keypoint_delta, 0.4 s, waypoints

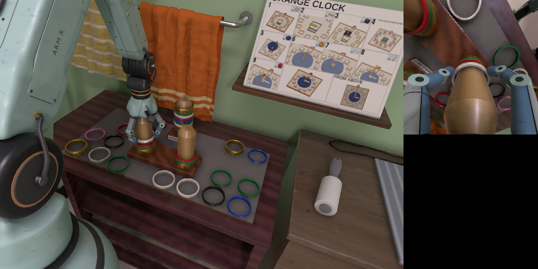R -154 548 685, 0 100 0, -100 0 3, 68, tips 0 -42 146, 37 21 146, -36 21 146. Base. Camera 1411, 5 62 79, 100 -8 0

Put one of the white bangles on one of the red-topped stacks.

R500508500506500500495500500t500497500i503501500m497502500
